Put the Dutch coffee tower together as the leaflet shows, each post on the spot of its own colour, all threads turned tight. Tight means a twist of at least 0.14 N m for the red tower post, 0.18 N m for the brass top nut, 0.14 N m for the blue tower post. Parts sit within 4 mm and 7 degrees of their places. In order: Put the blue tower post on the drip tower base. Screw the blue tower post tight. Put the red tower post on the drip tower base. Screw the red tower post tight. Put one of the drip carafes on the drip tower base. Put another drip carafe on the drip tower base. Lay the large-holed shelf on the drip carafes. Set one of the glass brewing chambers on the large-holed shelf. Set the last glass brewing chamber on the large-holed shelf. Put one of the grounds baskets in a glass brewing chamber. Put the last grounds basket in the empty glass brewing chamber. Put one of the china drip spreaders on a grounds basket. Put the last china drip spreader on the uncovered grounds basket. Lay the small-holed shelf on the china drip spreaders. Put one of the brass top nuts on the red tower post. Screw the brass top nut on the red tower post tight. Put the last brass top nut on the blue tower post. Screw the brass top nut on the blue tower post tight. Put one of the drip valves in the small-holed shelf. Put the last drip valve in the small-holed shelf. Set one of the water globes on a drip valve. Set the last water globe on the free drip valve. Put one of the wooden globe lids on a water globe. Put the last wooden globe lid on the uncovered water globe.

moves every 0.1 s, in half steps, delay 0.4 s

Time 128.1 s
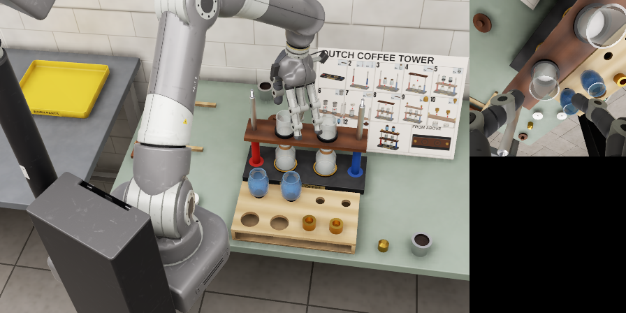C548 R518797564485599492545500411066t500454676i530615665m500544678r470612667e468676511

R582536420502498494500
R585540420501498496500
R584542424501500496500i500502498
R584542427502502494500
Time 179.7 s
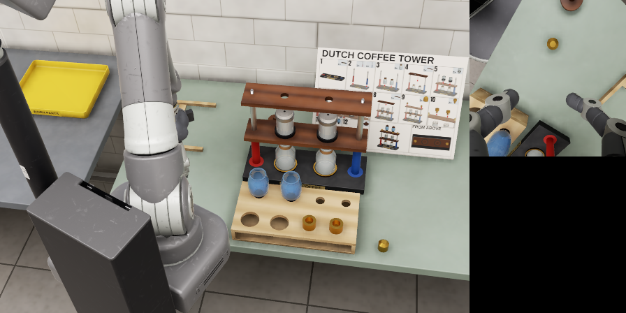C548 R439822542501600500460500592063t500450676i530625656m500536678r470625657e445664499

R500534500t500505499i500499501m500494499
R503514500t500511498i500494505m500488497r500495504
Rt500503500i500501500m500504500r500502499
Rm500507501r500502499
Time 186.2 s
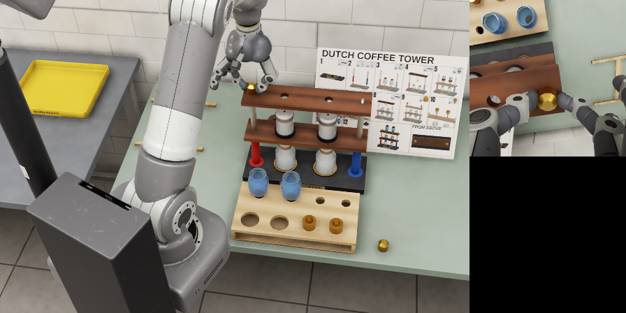C548 R494781570500600500413500549022t500476676i530594676m500522678r470595677e476661488

R501500498500604500500
R501500498500602500500
R501500498500604500500
R500500497500604500500
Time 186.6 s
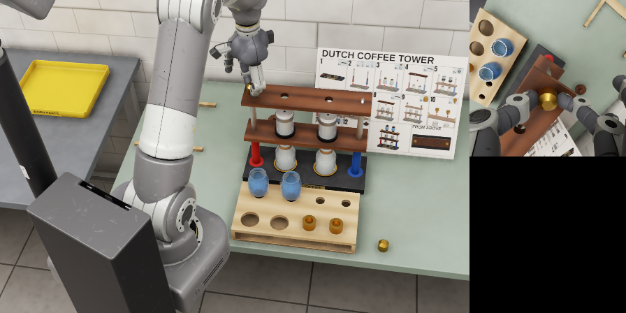C548 R494781570500600500474500597022t500476676i530594676m500522678r470595677e471660489

R500500497500604500500
R501500498500604500500
R500500497500604500500
R500500497500604500500
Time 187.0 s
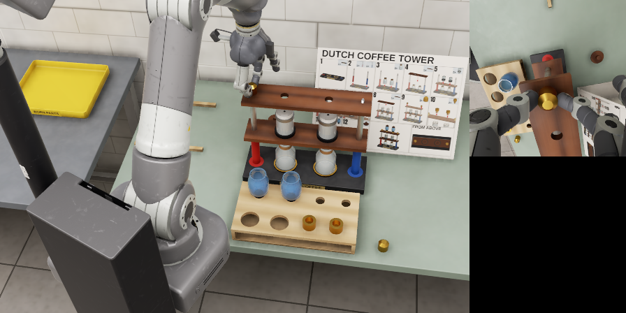C548 R494781570500600500551500586022t500476675i530594676m500522678r470595677e467660491

R500500497500604500500
R500500497499602502500
R498500499499602502500
R498500499500604500500
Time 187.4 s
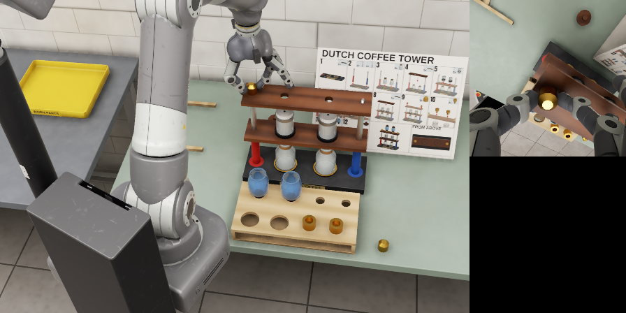C548 R494781570500600501597500522022t500476675i530594676m500522678r470595677e462660492

R498500499500604500500
R498500499500604500500
R498500499500604500500
R498500499500604500500
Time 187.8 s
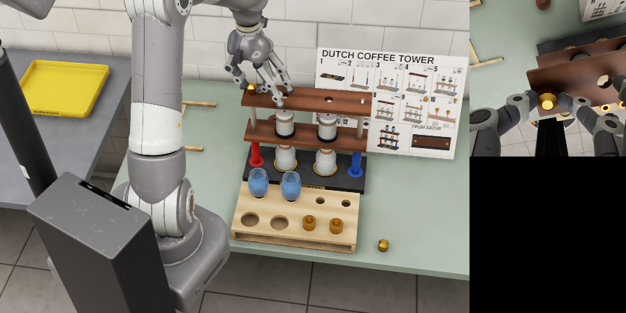C548 R494781570500600500584500446022t500476676i530594676m500522678r470595677e457660494

R498500499499602502500
R498498499499602502500
R498500499500596500500
R498498499500560500500
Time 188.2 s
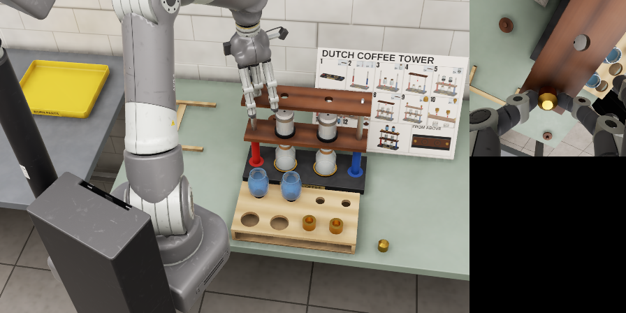C548 R494781570500600501519501402022t500476676i530594676m500522678r470595677e451661496

R500498500500520500500
hold
hold
R500500500t500507498m500489497
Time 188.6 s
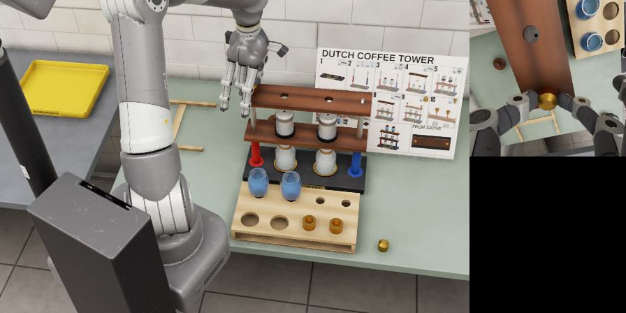C548 R494781570500600500445500416022t500476676i530594676m500522678r470595677e444664499

R500500500498494499500t500502499m500496499
R498500499498482499500t500499500m500501500
R498500499500466500500t500498500m500502500
R500500500502436501500t500497500m500503500
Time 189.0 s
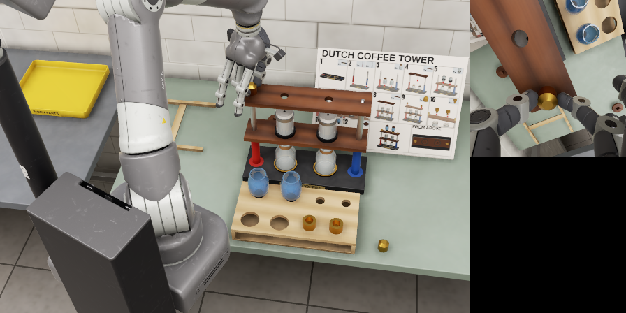C548 R494781570500600500438500422022t500475676i530594676m500521678r470595677e444664500

R500500500500408500500t500496500m500504500
R501498498500396500500t500495500i500513493m500505500r500514492
R500500500500396500500t500497500i500517491r500517491
R500500500500396500500i500522488r500517490
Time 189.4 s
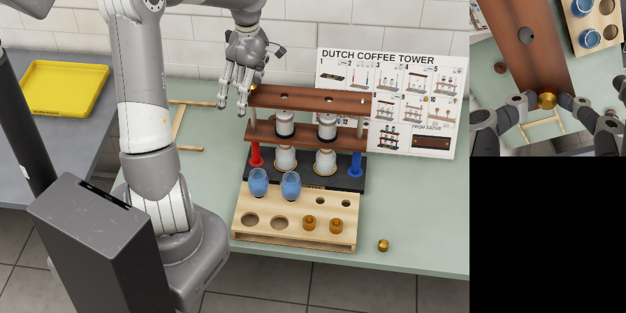C548 R494781570500600500450500414026t500474676i530594676m500523678r470595677e445664499

R500500500500396500500i500515490r500515489
R500498500500396500500i500512491r500508494
R501500498500396500500i500507494r500508493
R501500498500396503500i500509492
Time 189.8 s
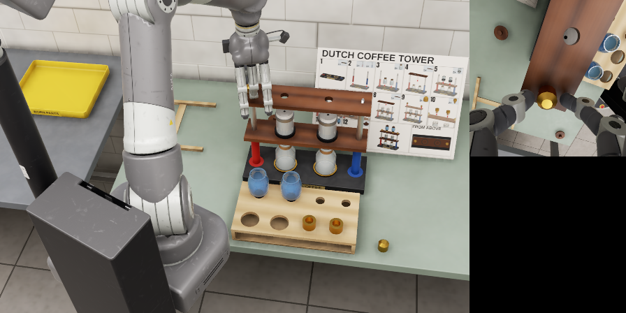C548 R494781570500600500522500402035t500469676i530603671m500528678r470605671e451662497

R500500500499396502500r500505496
R502498501500396500500i500504496
R500500500500396500500i500503497r500505496
R500500497500396500500r500505496
